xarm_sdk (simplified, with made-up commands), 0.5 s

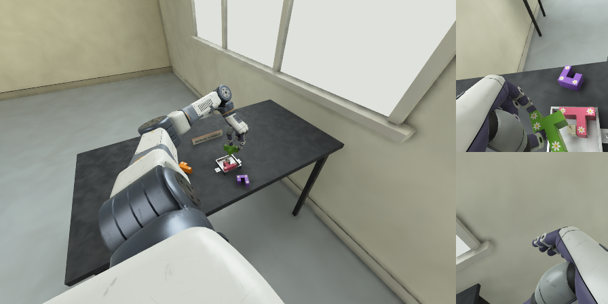R 562 -51 338, 50 74 -44, 84 -54 4, 96, tips 15 -12 123, 21 106 124, 4 106 125, -13 107 122, -28 104 102. L 423 576 98, -16 -9 -98, -49 87 0, 14, tips 15 -28 124, 16 -68 125, 6 -45 63, -10 -42 56, -22 -41 51. Camera 92 72 606, 37 64 -67, 86 -50 0
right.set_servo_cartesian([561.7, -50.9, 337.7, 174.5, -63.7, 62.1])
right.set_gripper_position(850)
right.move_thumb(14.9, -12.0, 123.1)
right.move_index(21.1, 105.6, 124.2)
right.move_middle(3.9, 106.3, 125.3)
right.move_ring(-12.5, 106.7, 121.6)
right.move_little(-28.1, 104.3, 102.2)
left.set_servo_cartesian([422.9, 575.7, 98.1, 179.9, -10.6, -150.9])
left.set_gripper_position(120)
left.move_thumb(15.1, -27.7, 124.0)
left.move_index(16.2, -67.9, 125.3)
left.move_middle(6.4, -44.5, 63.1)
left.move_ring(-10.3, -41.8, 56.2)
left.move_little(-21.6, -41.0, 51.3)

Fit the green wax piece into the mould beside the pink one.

left.set_servo_cartesian([419.6, 551.9, 89.6, 179.8, -10.9, -174.0])
left.set_gripper_position(3)
left.move_thumb(18.1, -45.7, 119.0)
left.move_index(17.2, -49.9, 120.3)
left.move_middle(6.4, -44.5, 63.0)
left.move_ring(-10.4, -42.4, 55.5)
left.move_little(-21.3, -41.4, 50.9)
